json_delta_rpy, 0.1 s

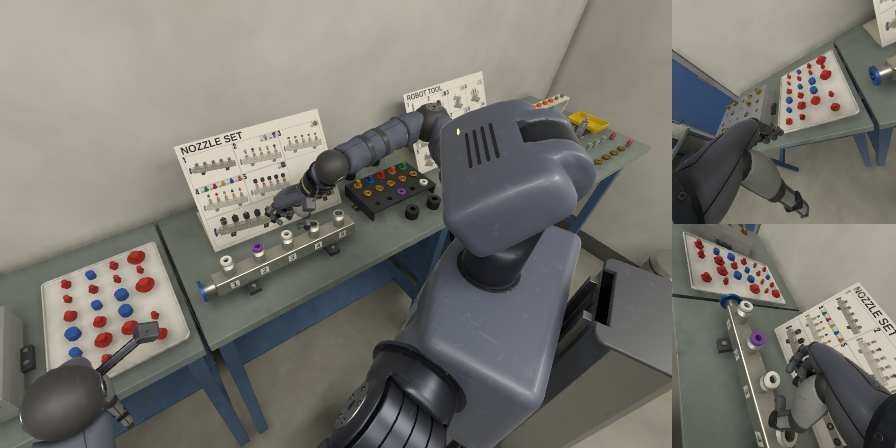R 504 -106 125, 0 0 -100, 95 32 0, 22, tips 17 21 107, 17 73 108, 6 44 74, -10 40 63, -21 39 58. L 471 390 167, 0 0 -100, -100 0 0, 96, tips 15 12 123, 21 -106 124, 4 -106 125, -13 -107 122, -28 -104 102. Base. Camera 56 359 761, 39 -60 -70, -83 -56 1

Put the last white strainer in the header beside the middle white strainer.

{"right": {"position": {"x": -8.0, "y": -21.1, "z": 3.3}, "grip": 0.22, "ring": {"ring_x": 0.0, "ring_y": 0.1, "ring_z": 1.2}}}
